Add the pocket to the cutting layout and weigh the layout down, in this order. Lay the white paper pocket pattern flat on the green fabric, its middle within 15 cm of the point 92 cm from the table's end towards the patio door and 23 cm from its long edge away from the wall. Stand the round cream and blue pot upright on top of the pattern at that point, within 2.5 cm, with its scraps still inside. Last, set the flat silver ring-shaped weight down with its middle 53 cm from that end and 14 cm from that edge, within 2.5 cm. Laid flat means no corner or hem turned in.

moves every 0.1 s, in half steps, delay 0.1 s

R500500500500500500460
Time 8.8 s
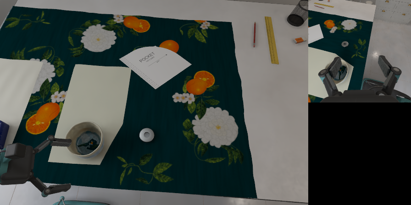C564 R451634271582556511519492402096e397629171

R505504510500498500460
R513508527500496500460
R523516549502492501460
R531522564502488501467
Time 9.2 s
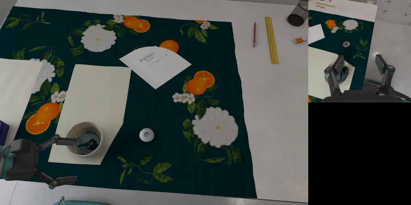C564 R454636276582556514522493403065e396628175

R537526576502486501500
R543528586502484501500
R545530593502484501500
R545530593502484499500
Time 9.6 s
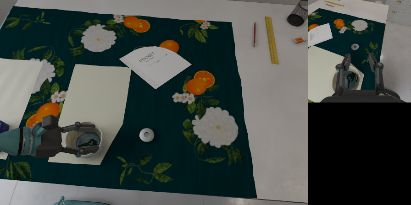C564 R462642293579556523531494405050e396625187

R545530593504482499500
R545532593504482499500
R545532593504482501500
R544532595502482501500
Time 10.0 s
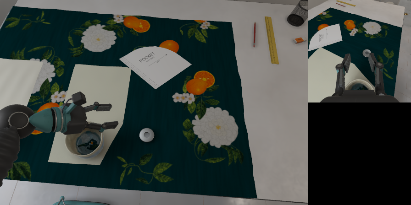C564 R472648313576556533542495410050e399624202

R545530593504482499500
R545530593504482499500
R543530593504482499500
R544530595502482499500
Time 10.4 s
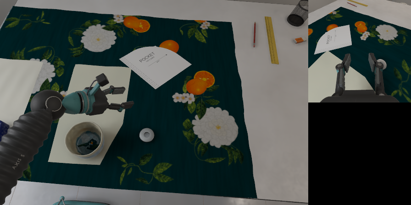C564 R481655332571556543553497415050e405626217

R544530595502482501500
R545530593502484501500
R545532593504484499500
R545532593504482499500
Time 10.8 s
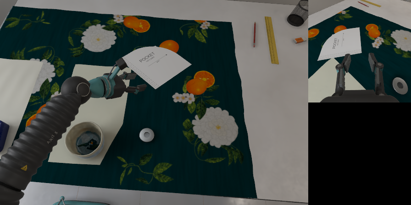C564 R491661351566556551562499422050e413631233

R545540587504484499500
R542550580502488499500
R541558565502492501500
R535560550502494501500
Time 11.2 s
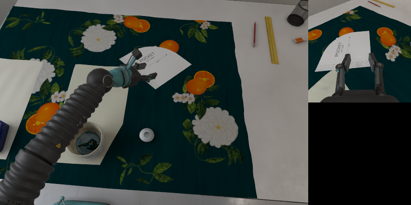C564 R500671368561555557569500427050e422638248

R527552533
R520542523
R511524512
R505512506
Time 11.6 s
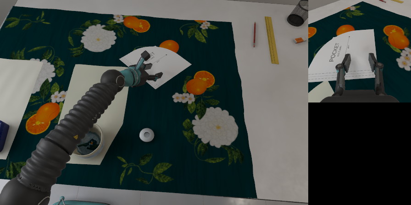C564 R504680373560555558570500428050e426643253

hold
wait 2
R501502498
R501508498
R500510500
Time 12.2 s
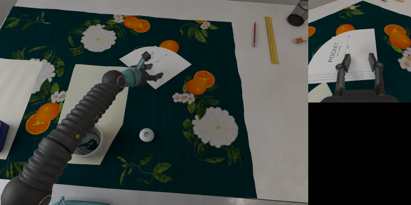C564 R505681373560555559570500428050e426643253

R500512500
R498512499
R500512500
R500510500
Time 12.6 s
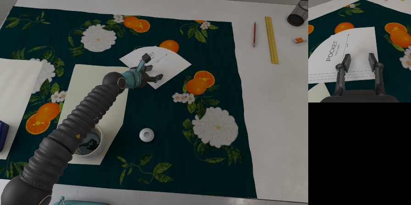C564 R504683373560555559570500428050e426643253

R500512500
R500512500
R500500500
hold
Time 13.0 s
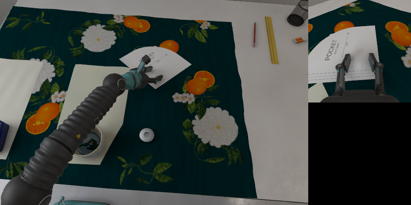C564 R504685373560554559570500428050e426643253

hold
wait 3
R500500500500500500490
R500500500500500500490
R500502500500500500490
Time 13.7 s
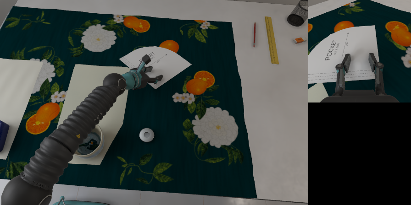C564 R505685373560555559570500428050e426643254

hold
R500504500500500500494
hold
hold
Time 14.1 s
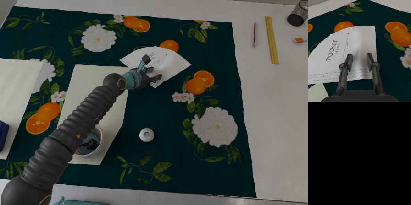C564 R505684373560554559570500428035e426643253

hold
hold
R499502502
hold
hold
R500504500
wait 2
R500498500
R500496500
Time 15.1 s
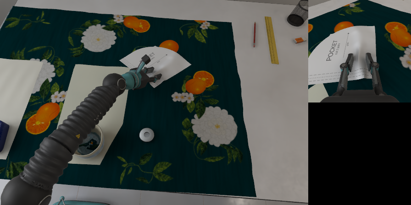C564 R504684373560554559570500428035e426643253

R500496500
hold
hold
R504498487500502500500
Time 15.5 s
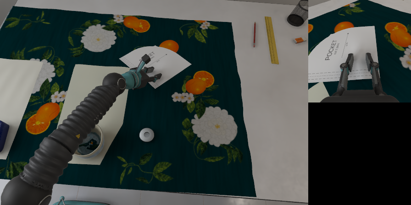C564 R504684373560554559570500428035e426643253

R510500474500504500500
R513500464500504500500
R514502462500506500500
R512500466500506500500
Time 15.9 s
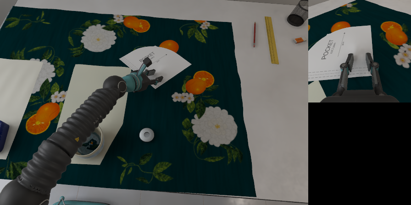C564 R506684368561554557568500427035e425640249

R510500474
R507502485
R502498494500502500500
hold
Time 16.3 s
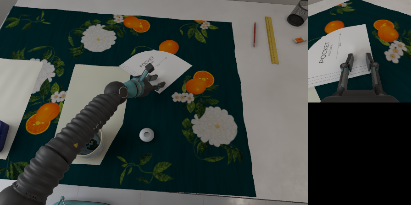C564 R508684363563554556566500425035e425639247

hold
hold
R518500489498502499500
R536502478497504497500
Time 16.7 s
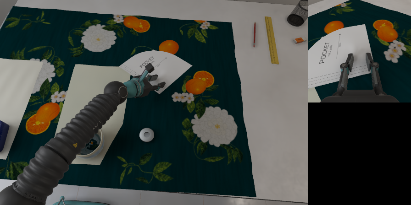C564 R508684363563554555566500425035e425639247

R550502467499506498500
R553500464498506499500
R556498461498508499500
R554500460500508500500
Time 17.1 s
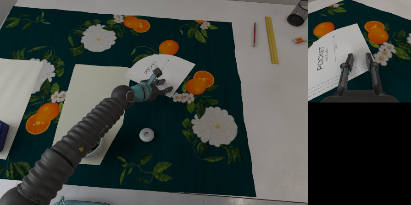C564 R519684356566555552563498422035e429639246

R546500466500506500500
R535500473500504500500
R519500485
R506500494500502500500
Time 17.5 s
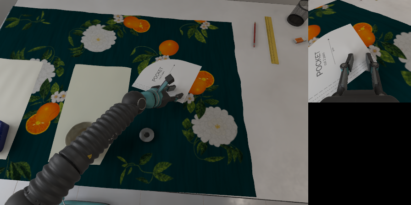C564 R527684349568555549560498420035e431639244

hold
hold
hold
R517500486500502500500
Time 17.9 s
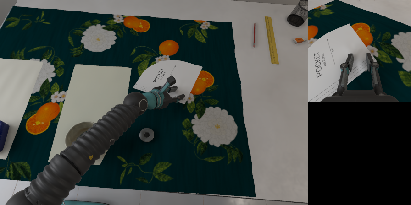C564 R528684349568555549559498419035e431639244

R534500471500506500500
R546500458500508500500
R548500452500508500500
R550500446500508500500
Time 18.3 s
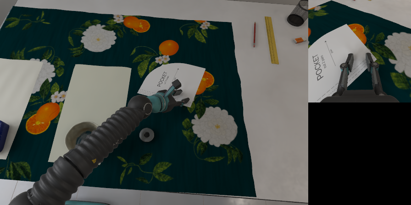C564 R535684343570555546556498417035e433639242

R549500444500508500500
R547500441500510500500
R543500440500510500500
R538500436498510499500
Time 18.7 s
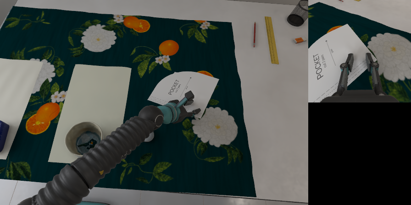C564 R545684331573555542551499414035e436638238

R535500433498510499500
R533500433500510500500
R529500432500508500500
R525500430500508500500
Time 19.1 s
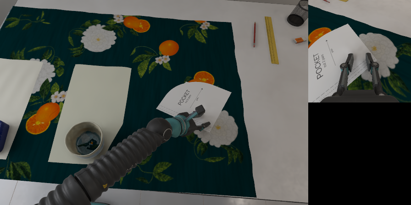C564 R552684317575555537545498411035e436636232

R522500429500510500500
R518500428500510500500
R513500431498510499500
R507500442498508499500
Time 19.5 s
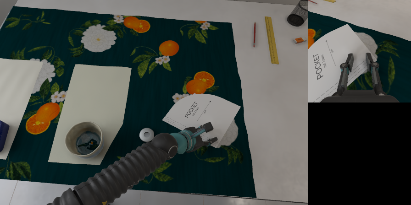C564 R556684302577555532539499408035e434634226

R505500456500506500500
R503500476
R501500490
hold
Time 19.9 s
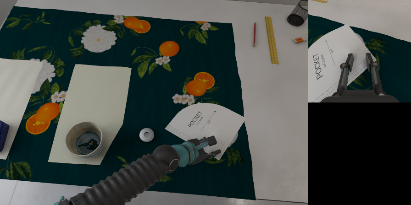C564 R557684294579554530536498407035e433633224

hold
hold
R488500498
R476500495
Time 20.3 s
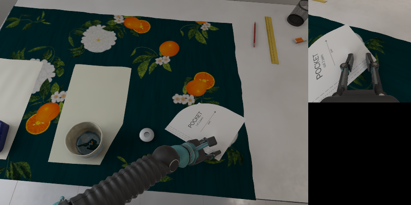C564 R556684294579554529536498407035e432633224

R473500494
R476500495
R486500498
R494500500
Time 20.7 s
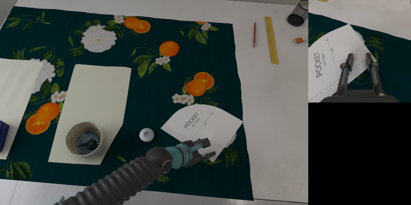C564 R551684293579554529536498407035e429631222

hold
hold
hold
R500480500500500500515
R496458499
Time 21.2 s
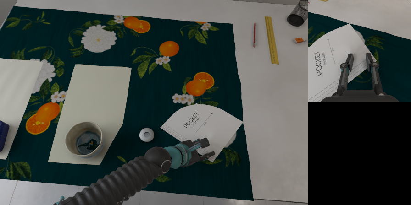C564 R551683293579555529536498407035e428631222

R482438499
R467430498500498500500
R443432495500494500500
R423438491499492502500
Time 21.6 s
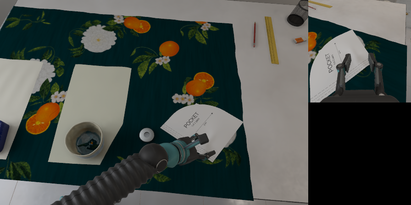C564 R544670292578554531538498407050e422628218

R409448489499492502500
R405458490499490502500
R400466490499490502500
R397474489499490502500
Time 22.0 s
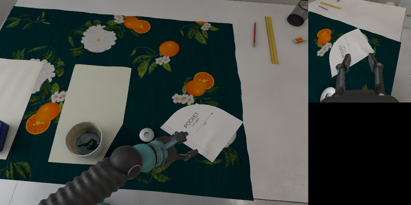C564 R525660290575555536544498410050e407625208

R397482489499490502500
R395490489499490504500
R394498491499490504500
R395502489499488502500
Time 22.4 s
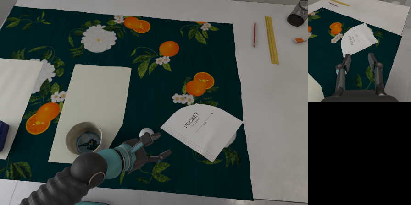C564 R503657288572556541550498413050e393625195

R395504489499488502500
R393506488499490504500
R392506490499490504500
R392506490499490504500
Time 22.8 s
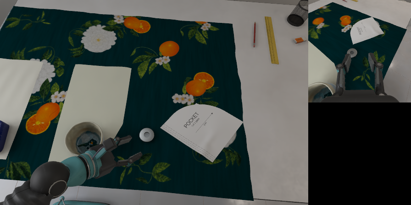C564 R480658286569557546556499417050e384627181

R394506491499488504500
R399506490499488504500
R407506490501490502500
R421506492501492502500
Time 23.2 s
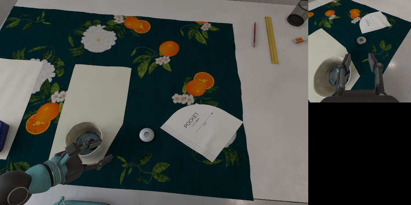C564 R459659284564557551562499422050e384632166

R439504496499494502500
R457502497
R475502499499498502500
R492502500499498502500
